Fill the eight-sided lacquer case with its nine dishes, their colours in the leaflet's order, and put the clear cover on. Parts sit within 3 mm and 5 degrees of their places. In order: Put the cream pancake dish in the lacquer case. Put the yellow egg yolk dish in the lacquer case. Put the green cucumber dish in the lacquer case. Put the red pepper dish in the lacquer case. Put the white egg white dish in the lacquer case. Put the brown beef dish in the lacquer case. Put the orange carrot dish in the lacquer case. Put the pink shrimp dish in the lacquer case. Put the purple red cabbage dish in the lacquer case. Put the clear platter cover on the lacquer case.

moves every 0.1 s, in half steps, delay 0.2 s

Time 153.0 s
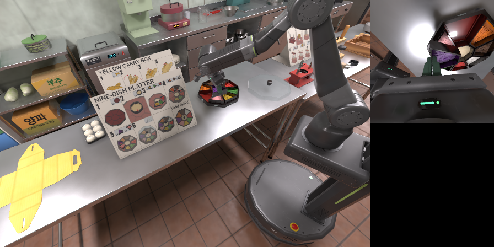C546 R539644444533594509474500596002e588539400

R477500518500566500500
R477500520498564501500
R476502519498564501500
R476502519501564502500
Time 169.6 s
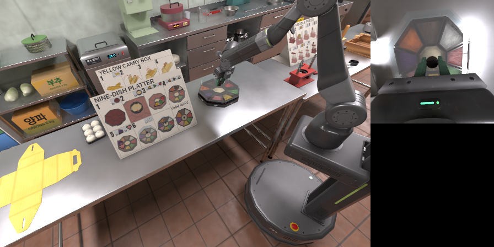C546 R543652475486596526587500549029e600534411

R502508499
R502508499
R501508497
R501506497
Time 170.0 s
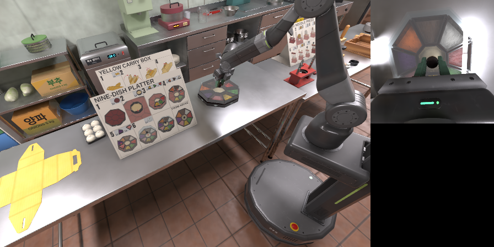C546 R543654475486596526587500549029e599535412

hold
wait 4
R502500499500500500517
hold
hold
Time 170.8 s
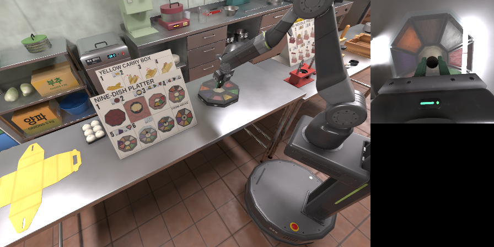C546 R543656475486596526587500549029e598536412

hold
hold
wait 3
R502488499
R502474499
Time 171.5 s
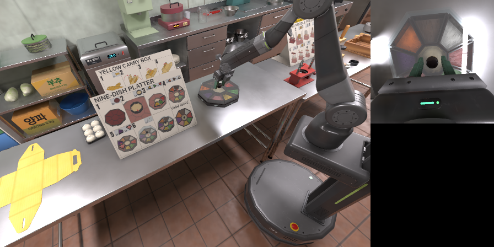C546 R543656475486596526587500549046e598536412

R502454499
R501434497500500500540
R505410496500500500540
R509394491500500500540
